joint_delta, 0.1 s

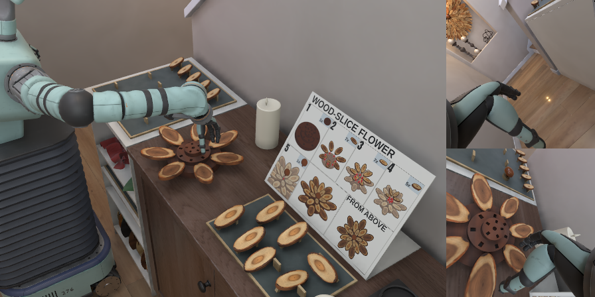R joints 33 109 -32 86 -76 65 113, 474 -548 924, -7 -25 -97, 79 58 -20, 70, tips 12 -2 105, 18 81 105, 4 81 105. L joints -52 31 54 134 101 -68 -4, 178 493 807, 0 -1 -100, -100 0 0, 81, tips 13 10 103, 18 -89 104, 3 -90 105. Torso joints 163. Base. Camera -77 -1553 1816, 40 67 -62, 85 -52 -1

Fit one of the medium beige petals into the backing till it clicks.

R499496499491503502491500t500500500i500501500m500500500 L497498501509495500506500t500500500 B500477500
